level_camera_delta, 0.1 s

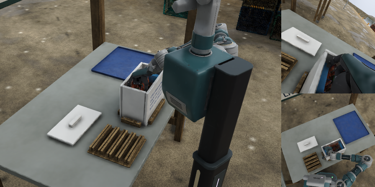R 19 873 1253, -9 99 -11, -88 -2 47, 46, tips 15 4 124, 21 90 126, 6 41 64, -10 38 59, -21 38 55. Base. Camera 1063, 2 58 81, 100 -4 0

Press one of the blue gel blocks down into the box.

R500507500500500500501t499500500i500501500m500501501r500500499l500500501
